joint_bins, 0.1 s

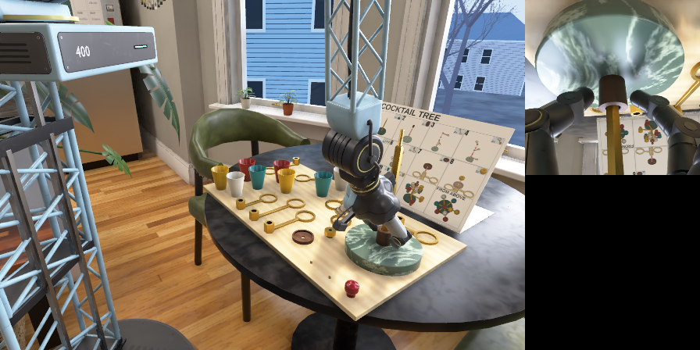R joints 8 69 9 107 -42 -24 -87, 730 131 68, 39 36 -85, -57 81 8, 43, tips 0 -35 176, 30 124 158, 0 32 178, -30 123 158. Torso joints 726. Base. Camera 531 -562 513, -11 91 -41, 99 12 -1

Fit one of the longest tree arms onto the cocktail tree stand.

129 125 127 132 127 127 127 50 128 132 127 128 125 130 128 122 126 128 127 130 128 128 128 128
